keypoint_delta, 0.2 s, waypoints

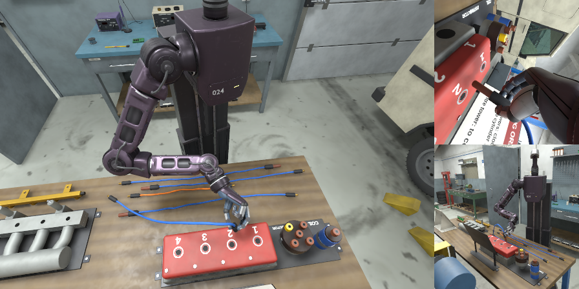R 52 607 183, -8 44 -90, 99 -5 -11, 12, tips 14 24 104, 20 50 105, 5 49 103, -8 36 47, -18 35 43. Base. Camera 803, 0 77 64, 100 1 0

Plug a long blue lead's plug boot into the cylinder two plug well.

R495508476512494496488497500t500517494i498491497m500495497r500500500l500499500
